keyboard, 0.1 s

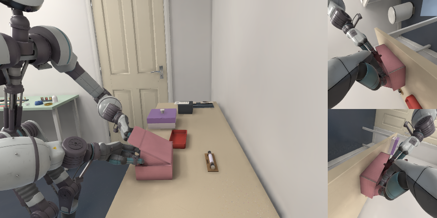R -118 424 736, 95 31 -7, 5 7 100, 4, tips 21 46 153, 30 70 154, 5 70 154. L -105 423 934, 95 31 -9, 11 -6 99, 0, tips 22 -48 153, 29 -67 155, 6 -68 154. Base. Camera 1295, -2 29 96, 100 6 0

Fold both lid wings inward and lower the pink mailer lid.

R> z15 thumb 0 -2 1 index 0 5 0 middle 0 4 0
